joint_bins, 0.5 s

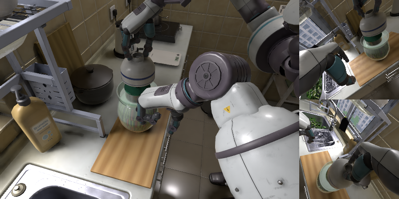R joints -11 141 66 113 96 -60 53, 683 -43 368, 0 -1 -100, 94 35 0, 22, tips 21 29 153, 22 87 155, 8 56 78. L joints 115 63 -57 127 80 -85 39, 623 204 288, 0 0 -100, -92 39 0, 41, tips 21 -16 153, 21 -100 155, 8 -55 93. Torso joints 355. Base. Camera 659 536 707, -3 -72 -70, -100 2 3

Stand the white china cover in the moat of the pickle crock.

127 133 128 125 128 130 131 15 128 128 128 128 128 128 128 128 128 128 129 128 128 128 129 127 87 128 128 128 128 128 128 128 128 128 128 128 128 128
